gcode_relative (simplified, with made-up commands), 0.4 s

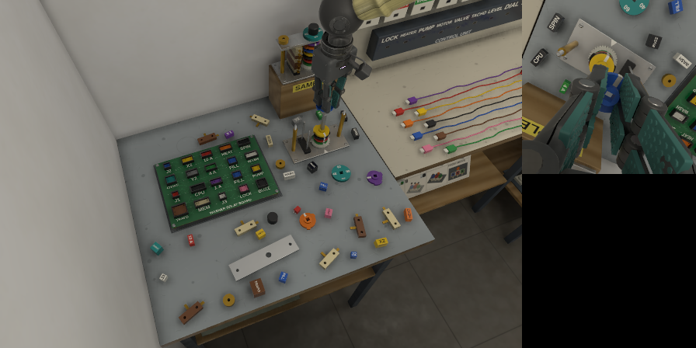R 743 -315 1004, -1 0 -100, 18 98 0, 15. Base. Camera 396 245 1679, 39 -38 -84, -71 -70 -2

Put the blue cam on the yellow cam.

G91 G1 X3.8 Y-8.3 Z-39.7 A0.0 B0.0 C-0.8 S9.1
